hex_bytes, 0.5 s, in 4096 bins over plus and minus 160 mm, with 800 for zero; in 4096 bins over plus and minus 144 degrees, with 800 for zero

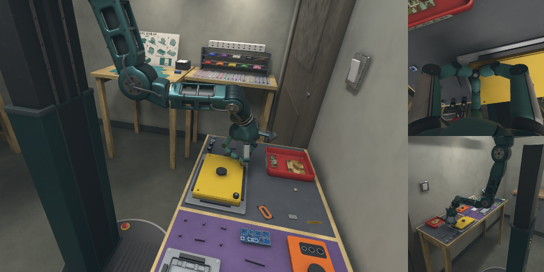R 150 434 637, 0 100 0, -82 0 -58, 16, tips 0 -17 136, 14 8 136, -14 8 136. Base. Camera 1305, 3 48 88, 100 -6 0

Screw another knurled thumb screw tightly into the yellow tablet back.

7FC7F98047FE7FD4D1D668007DA80A81380A8017E380E80D800800800
